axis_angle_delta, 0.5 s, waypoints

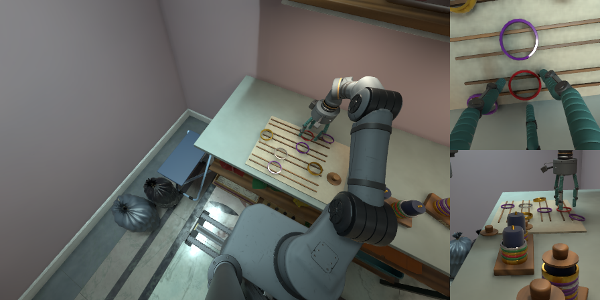R 672 63 41, 0 0 -100, -58 81 0, 76. Base. Camera -3 201 789, 43 24 -87, 49 -87 0

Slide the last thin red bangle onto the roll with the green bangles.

position: 0.0 0.0 -1.2; rotation: 0.38 -0.92 0.11 0.3
base: 0.0 0.0 0.0
